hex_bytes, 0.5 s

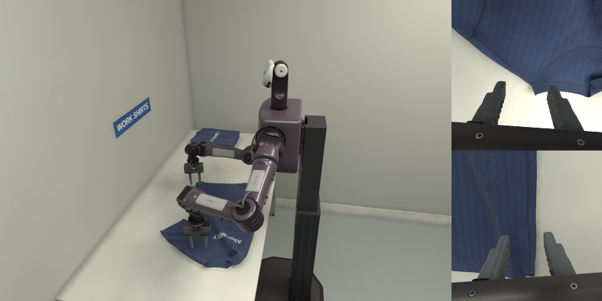R -223 1040 1576, 2 100 -6, -100 2 -3, 40. L -157 1011 1033, 0 100 1, 100 0 -5, 50. Base. Camera 1909, -2 47 88, 100 4 0

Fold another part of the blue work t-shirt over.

8427D580B7BA7488E4A2E8306A784B8027EFA128C6800800800
